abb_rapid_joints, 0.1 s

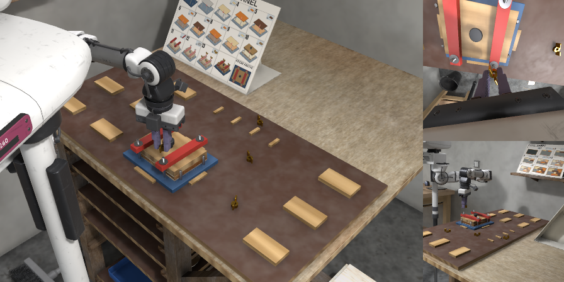R joints -37 93 78 138 -101 -96 -101, 505 -169 1012, 0 0 -100, -2 -100 0, 17. Torso joints 688. Base. Camera -378 -644 1837, 72 28 -63, 36 -93 0
MoveAbsJ [-36.7,93.2,78.3,138.2,-101.2,-95.6,-101.2], vmax, fine, tool0;
g_MoveTo 16.6;
Set_torso [687.6];
Set_base [0.0,0.0,0.0];

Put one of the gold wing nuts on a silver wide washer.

MoveAbsJ [-37.2,92.4,81.6,139.2,-97.9,-93.4,-101.2], vmax, fine, tool0;
g_MoveTo 0.0;
